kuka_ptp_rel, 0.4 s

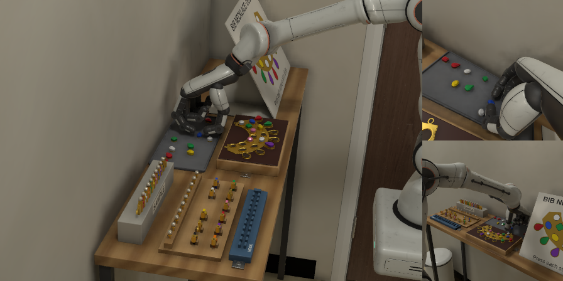R joints 10 7 108 17 38 -35, 655 -18 862, -1 17 -99, 100 0 -1, 6, tips 25 47 155, 25 87 157, 9 61 105, -14 57 94, -30 56 84. Torso joints 319. Base. Camera 338 1573 1685, 16 -87 -46, -98 -19 4

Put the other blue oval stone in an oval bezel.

PTP_REL {A1 -0.05, A2 0.34, A3 0.12, A4 0.42, A5 -0.50, A6 -0.18}
GRIP(5.7)
SET_index({index_x 0.1, index_y -1.5, index_z 0.2})
